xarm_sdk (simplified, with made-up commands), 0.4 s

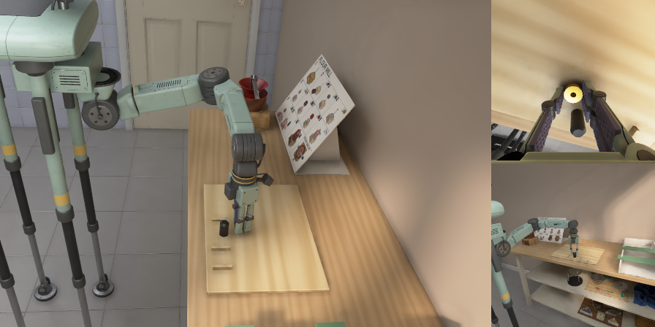R 636 -362 882, 0 0 -100, 33 -94 0, 31. Base. Camera 487 -1272 1710, 13 81 -57, 99 -10 8
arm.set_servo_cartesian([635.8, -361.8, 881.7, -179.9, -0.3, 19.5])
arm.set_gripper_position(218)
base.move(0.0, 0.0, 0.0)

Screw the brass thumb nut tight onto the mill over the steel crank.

arm.set_servo_cartesian([635.8, -361.7, 881.9, -179.9, -0.3, 19.5])
arm.set_gripper_position(0)
base.move(0.0, -0.2, 0.0)
